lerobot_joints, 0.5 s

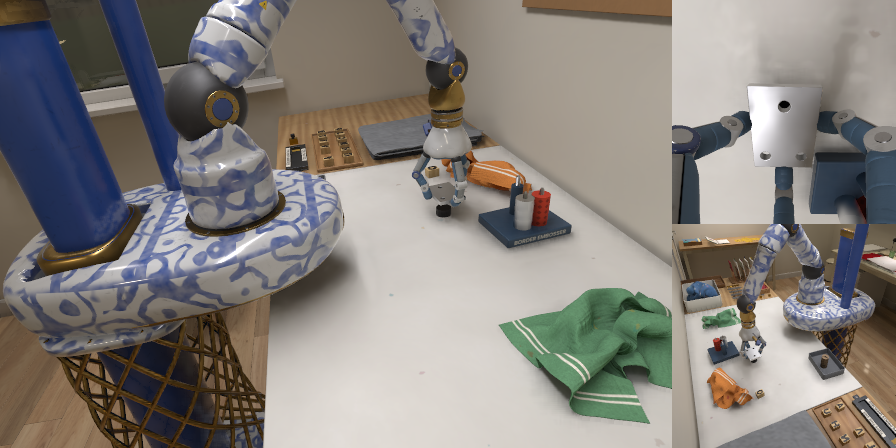R joints -31 41 -12 111 14 29 34, 463 155 54, 0 -1 -100, 91 -41 1, 58, tips 0 -38 146, 33 20 146, -29 17 145. Torso joints 580. Base. Camera 184 -614 463, 4 87 -49, 98 -12 -13
{"j1.pos": -30.9, "j2.pos": 41.1, "j3.pos": -11.6, "j4.pos": 111.1, "j5.pos": 14.1, "j6.pos": 29.2, "j7.pos": 33.9, "grip.pos": 41, "thumb_x.pos": 0.0, "thumb_y.pos": -38.4, "thumb_z.pos": 146.2, "index_x.pos": 33.2, "index_y.pos": 19.5, "index_z.pos": 146.2, "middle_x.pos": -29.4, "middle_y.pos": 17.0, "middle_z.pos": 145.2, "t1.pos": 580.3, "forward.pos": 0.0, "left.pos": 0.0, "turn_left.pos": 0.0}

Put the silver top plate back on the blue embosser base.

{"j1.pos": -22.6, "j2.pos": 37.9, "j3.pos": -14.1, "j4.pos": 99.5, "j5.pos": 11.3, "j6.pos": 44.0, "j7.pos": 27.4, "grip.pos": 31, "thumb_x.pos": 0.0, "thumb_y.pos": -28.2, "thumb_z.pos": 143.9, "index_x.pos": 21.8, "index_y.pos": 9.0, "index_z.pos": 142.1, "middle_x.pos": -20.3, "middle_y.pos": 11.5, "middle_z.pos": 142.6, "t1.pos": 580.3, "forward.pos": 0.0, "left.pos": 0.1, "turn_left.pos": 0.0}
